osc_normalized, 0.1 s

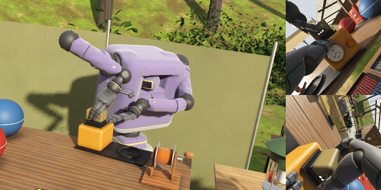R 396 -441 162, -34 -27 -90, 61 -79 0, 77, tips 17 -6 105, 26 86 107, 7 86 107. L 358 -317 48, 18 -46 -87, -33 80 -50, 32, tips 51 -88 63, 26 -135 76, 7 -135 76. Camera 1522 -1033 617, -78 57 -27, 56 82 12

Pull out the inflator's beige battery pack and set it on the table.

[0.000, 0.000, 0.000, 0.000, 0.000, 0.000, -0.32, 0.001, 0.025, -0.001, 0.000, -0.027, 0.000, 0.000, -0.027, 0.000, 0.000, 0.000, 0.000, 0.000, 0.000, 0.000, 0.60, 0.000, 0.000, 0.000, 0.000, 0.008, 0.009, 0.000, 0.008, 0.009]
